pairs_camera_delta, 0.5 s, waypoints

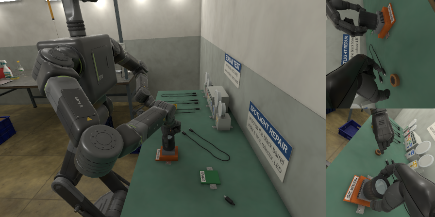R 26 143 859, 5 91 41, 26 -41 88, 63, tips 15 7 124, 24 86 125, 6 85 125, -10 41 62, -22 40 56. L 33 87 1070, 61 58 54, -40 -36 84, 34, tips 15 -13 124, 15 -80 126, 7 -44 75, -10 -40 66, -21 -39 59. Base. Camera 587, -6 -90 -42

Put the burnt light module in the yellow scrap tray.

R: position x=+1 y=-1 z=+0 rotation rx=-2.8 ry=-53.7 rz=-24.5 grip=-1 thumb thumb_x=+0 thumb_y=+0 thumb_z=+0 index index_x=+0 index_y=+0 index_z=+0 middle middle_x=+0 middle_y=+0 middle_z=+0 ring ring_x=+0 ring_y=+0 ring_z=+4 little little_x=+1 little_y=+0 little_z=+3 | L: position x=+0 y=+0 z=+0 grip=+1 thumb thumb_x=+0 thumb_y=+0 thumb_z=+0 index index_x=+0 index_y=+0 index_z=+0 middle middle_x=+0 middle_y=+1 middle_z=+0 ring ring_x=+0 ring_y=+0 ring_z=+0 little little_x=+0 little_y=+0 little_z=-1
